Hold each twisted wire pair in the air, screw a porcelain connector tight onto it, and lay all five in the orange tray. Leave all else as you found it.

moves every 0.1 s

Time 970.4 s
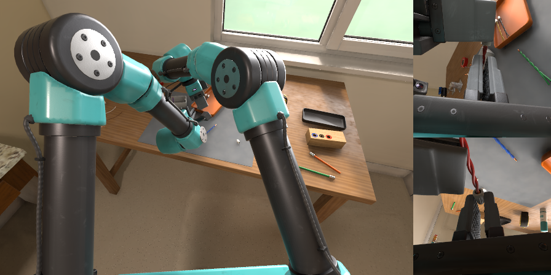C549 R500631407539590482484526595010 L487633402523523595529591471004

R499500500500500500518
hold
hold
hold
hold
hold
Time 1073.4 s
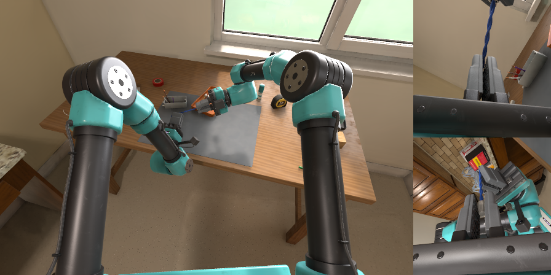C549 R493632405405523479529591469011 L474636401521463590514593535005

hold
R501500500500500500515
hold
R503499501501500500500
R514497503502499500500
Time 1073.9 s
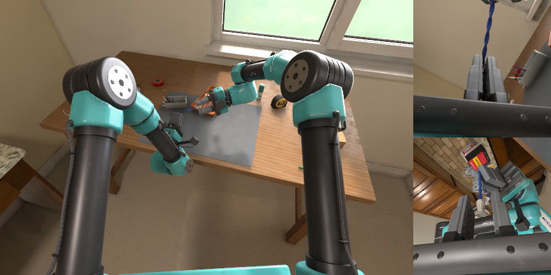C549 R495631406405523478529591470026 L474636401520462590514592535005

R528493506502499501540 L501501500499500500500
R539490509502500501540 L504502505494497496500
R545489510503499500540 L506503511488495493500
R547490504501499500536 L510503516485494492500
R547490496 L511504519484493491500
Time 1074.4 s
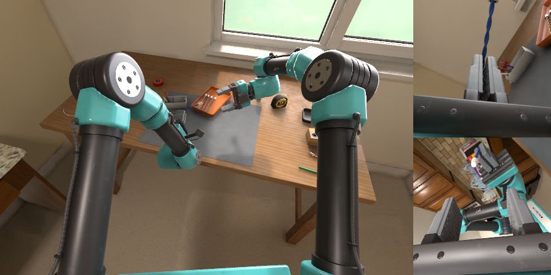C549 R518626409405523478528592473066 L477637407511477597522596520004

R545490490499500500500 L512504519484493491500
R539490488499501500500 L512504519484493491500
R523493492499500500500 L513505518484493491500
R507498497 L512506518485493491500
L512505518485494491500
